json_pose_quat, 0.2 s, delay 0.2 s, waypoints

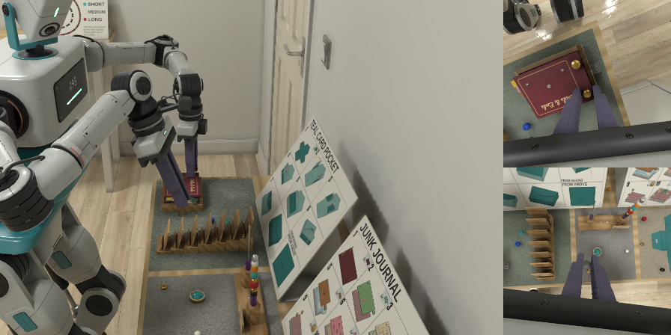R 448 -243 230, 35 -1 -94, -2 -100 0, 14. L 397 182 63, 0 0 -100, 5 100 0, 23. Base. Camera 649 -1257 865, -5 88 -48, 100 7 2
{"right": {"position": [0.448, -0.243, 0.230], "rotation": [0.002, 0.984, -0.008, 0.176], "gripper": 0.014}, "left": {"position": [0.397, 0.182, 0.063], "rotation": [0.001, 0.027, 1.000, 0.000], "gripper": 0.023}, "base": [0.000, 0.000, 0.000]}

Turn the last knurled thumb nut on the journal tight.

{"right": {"position": [0.448, -0.243, 0.231], "rotation": [0.002, 0.985, -0.011, 0.175], "gripper": 0.000}, "left": {"position": [0.396, 0.182, 0.062], "rotation": [0.001, -0.406, 0.914, 0.001]}}
